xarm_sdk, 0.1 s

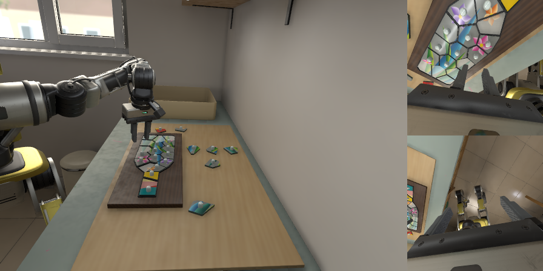R 320 -118 331, 0 0 -100, 0 -100 0, 110. L 186 385 96, -20 2 -98, -11 -99 0, 33. Base. Camera 856 26 431, -66 64 -39, 68 73 7
right.set_servo_cartesian([320.3, -117.6, 331.1, 180.0, 0.0, 0.0])
right.set_gripper_position(850)
left.set_servo_cartesian([186.1, 384.8, 96.3, 179.9, 11.5, -6.5])
left.set_gripper_position(253)
base.move(0.0, 0.0, 0.0)

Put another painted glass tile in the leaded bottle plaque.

right.set_servo_cartesian([320.3, -117.7, 331.1, 180.0, 0.0, 0.0])
left.set_servo_cartesian([186.7, 384.5, 96.6, 179.9, 11.5, -6.5])
base.move(0.0, 0.0, 2.3)
